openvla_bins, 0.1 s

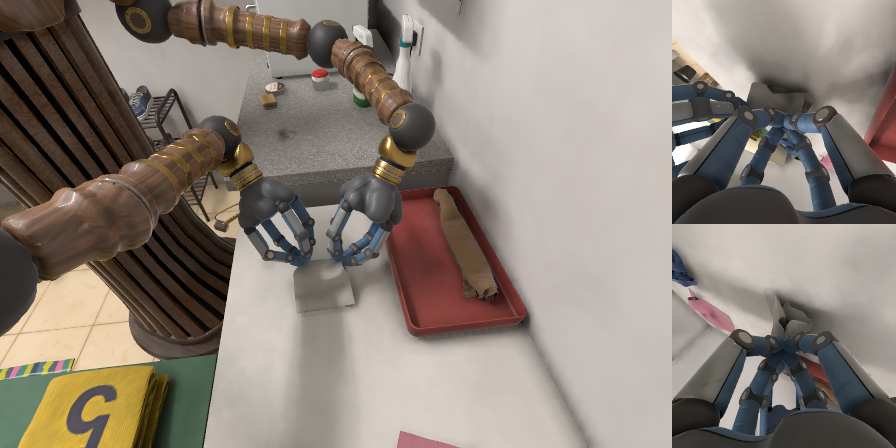R -69 67 648, 54 81 21, 64 -56 52, 1, tips 0 -13 175, 11 1 174, -1 8 173, -10 -2 173. L 14 66 642, -44 85 30, 69 9 72, 2, tips 0 10 174, 11 2 175, 0 -11 174, -12 3 174. Base. Camera 1419, -5 -68 -74

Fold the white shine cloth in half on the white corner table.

128 128 131 129 128 128 0 128 128 128 128 128 128 128 128 128 128 128 128 128 128 131 129 127 127 0 128 128 128 128 128 128 128 128 128 128 128 128 128 128 128
